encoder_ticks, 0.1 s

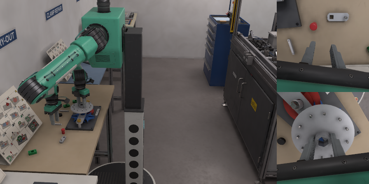R joints 42 11 -103 118 -141 96 52, 215 45 119, 0 -1 -100, -86 51 0, 35. L joints 58 53 -109 124 46 -68 -111, 336 224 102, -1 0 -100, 26 96 0, 34. Torso joints 905. Base. Camera -230 1693 1009, 4 -90 -43, -100 -5 1
2528,2168,873,3395,440,3139,2640,35,2709,2649,808,3463,2573,1276,781,34,905,0,0,2048

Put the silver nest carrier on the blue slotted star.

2528,2168,873,3395,439,3138,2639,25,2711,2636,811,3453,2580,1274,782,34,905,0,0,2048
